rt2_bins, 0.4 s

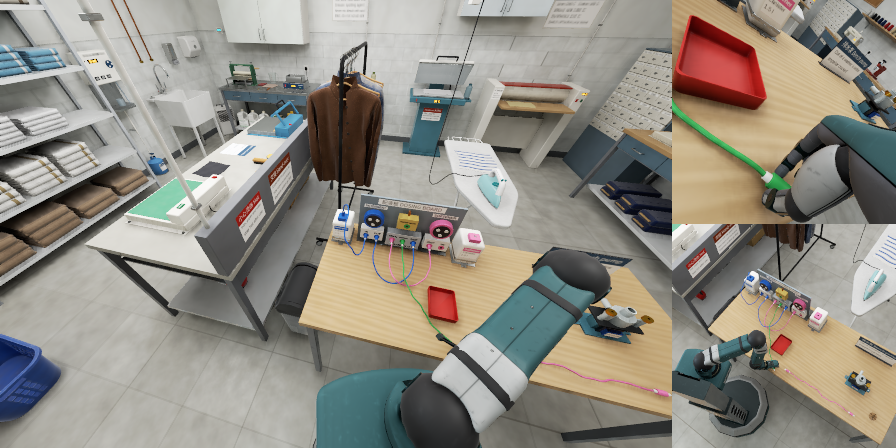R 266 -314 816, 2 0 -100, 49 -87 1, 7, tips 15 30 124, 15 62 125, 7 43 74. Base. Camera 22 167 1726, 72 -5 -69, -7 -100 0

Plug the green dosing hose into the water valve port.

0 128 128 128 128 128 128 255 128 131 127 128 126 127 128 128 127 128 128 128
